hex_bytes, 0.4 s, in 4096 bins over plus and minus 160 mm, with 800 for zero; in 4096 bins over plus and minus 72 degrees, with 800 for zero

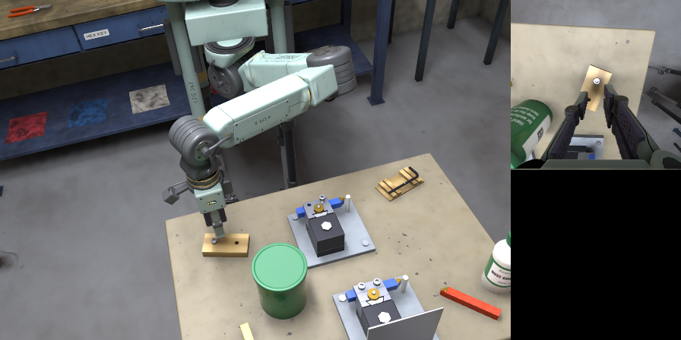R -169 821 627, 0 100 0, -27 0 96, 27. Base. Camera 903, -8 72 68, 99 11 0

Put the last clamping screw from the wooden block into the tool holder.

8A68148327FA809744C72800800800
